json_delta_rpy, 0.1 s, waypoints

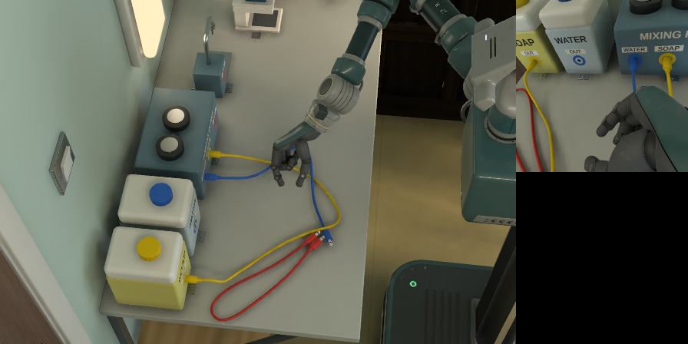R 466 -24 97, -8 72 -69, 99 -4 -15, 14, tips 15 27 124, 15 67 126, 7 44 74, -10 40 66, -22 39 60. Base. Camera 332 972 1736, 11 -52 -85, -99 -13 -4

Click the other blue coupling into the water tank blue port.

{"arm": {"position": {"x": -34.6, "y": 13.4, "z": -3.9}, "rotation": {"roll": -4.0, "pitch": -6.2, "yaw": 25.9}, "thumb": {"thumb_x": 0.1, "thumb_y": 0.8, "thumb_z": 0.1}, "index": {"index_x": -0.1, "index_y": 0.3, "index_z": 0.0}, "middle": {"middle_x": 0.0, "middle_y": -0.1, "middle_z": -0.5}, "ring": {"ring_x": 0.0, "ring_y": 0.0, "ring_z": 0.1}, "little": {"little_x": 0.2, "little_y": 0.0, "little_z": -0.6}}, "base": {"forward": 0.0, "left": -0.1, "turn_left": 0.0}}
